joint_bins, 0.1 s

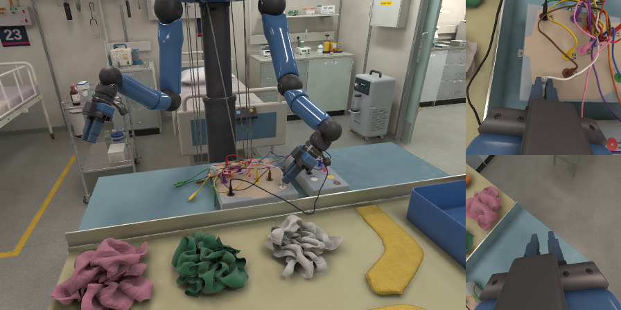R joints 42 3 122 0 -88 0, 432 -530 254, 45 -40 -80, -66 -75 0, 21. L joints 5 28 54 39 -91 -104, 570 119 81, -8 -64 -77, -99 12 1, 10. Torso joints 837. Base. Camera 1483 -239 630, -89 17 -42, 20 98 -3

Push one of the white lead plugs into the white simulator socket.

128 128 128 128 128 128 57 128 129 124 128 130 126 0 128 128 128 128
